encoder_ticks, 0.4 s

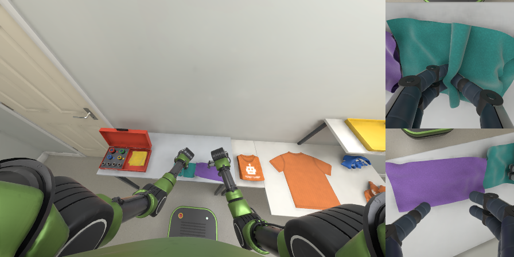R joints -17 -3 92 -23 -95 -67, 439 -123 124, 9 27 -96, 9 96 28, 55, tips 0 -37 145, 12 35 146, -12 36 146. L joints -21 9 60 -29 -82 -63, 457 105 28, -1 -17 -99, 3 98 -17, 0, tips 0 7 147, 12 -6 148, -12 -5 148. Torso joints 839. Base. Camera 107 6 1036, 59 5 -81, 8 -100 0
1855,2013,3091,1784,970,1291,55,0,-37,145,12,35,146,-12,36,146,1803,2150,2736,1723,1120,1330,0,0,7,147,12,-6,148,-12,-5,148,839,0,0,2048

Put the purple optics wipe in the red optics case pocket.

1816,2066,2982,1735,966,1337,55,0,-37,145,12,35,146,-12,36,146,1855,2119,2799,1810,1153,1256,1,0,-15,135,12,11,139,-12,14,140,839,0,0,2048
